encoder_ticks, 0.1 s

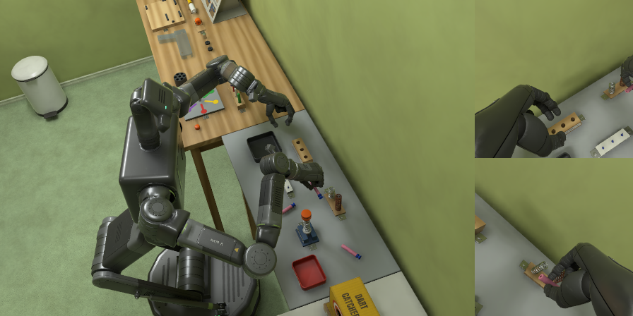R joints 75 25 -68 110 -145 88 -127, 528 -30 114, 16 -6 -98, 94 31 13, 0, tips 15 36 124, 16 57 126, 7 44 68, -10 41 60, -21 40 54. L joints 75 55 -44 131 64 -96 76, 444 184 218, 7 -27 -96, -99 -14 -3, 26, tips 15 -26 124, 24 -67 125, 6 -68 125, -10 -40 66, -22 -39 60. Torso joints 231. Base. Camera 416 -1013 1466, -8 64 -76, 99 -3 -14
2903,2333,1273,3296,399,3045,600,0,15,36,124,16,57,126,7,44,68,-10,41,60,-21,40,54,2902,2668,1542,3534,2771,957,2910,26,15,-26,124,24,-67,125,6,-68,125,-10,-40,66,-22,-39,60,231,0,0,2048

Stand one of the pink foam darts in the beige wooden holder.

2930,2266,1227,3314,314,3163,827,0,15,39,123,17,52,124,6,44,67,-10,41,60,-21,41,55,2825,2685,1614,3469,2909,1047,2883,26,15,-25,124,24,-67,125,7,-68,125,-10,-40,67,-21,-39,60,230,0,0,2048
